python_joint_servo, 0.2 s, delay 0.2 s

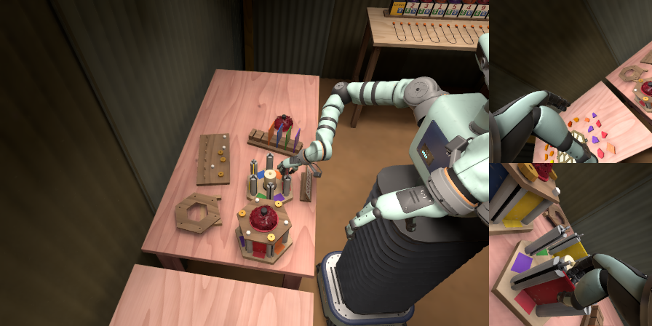R joints 47 52 -70 111 46 -97 108, 464 -226 983, 6 -23 -97, 99 -11 9, 17, tips 13 25 105, 20 54 106, 5 54 105. L joints 119 86 -68 86 141 -122 72, 421 343 1529, 0 0 -100, -100 0 0, 81, tips 13 10 103, 18 -89 104, 3 -90 105. Torso joints 411. Base. Camera 639 583 1987, 0 -66 -76, -100 4 -3
right.servo_j([0.813, 0.916, -1.217, 1.935, 0.808, -1.694, 1.878])
right.gripper.move(0.017)
right.move_thumb(0.013, 0.025, 0.105)
right.move_index(0.020, 0.054, 0.106)
right.move_middle(0.005, 0.054, 0.105)
left.servo_j([2.078, 1.501, -1.182, 1.506, 2.458, -2.134, 1.251])
left.gripper.move(0.081)
left.move_thumb(0.013, 0.010, 0.103)
left.move_index(0.018, -0.089, 0.104)
left.move_middle(0.003, -0.090, 0.105)
torso.move(0.411)
base.move(0.000, 0.000, 0.000)

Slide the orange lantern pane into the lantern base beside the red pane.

right.servo_j([0.817, 0.920, -1.211, 1.943, 0.821, -1.704, 1.879])
right.gripper.move(0.019)
right.move_thumb(0.012, 0.025, 0.105)
right.move_index(0.019, 0.054, 0.106)
right.move_middle(0.005, 0.055, 0.106)
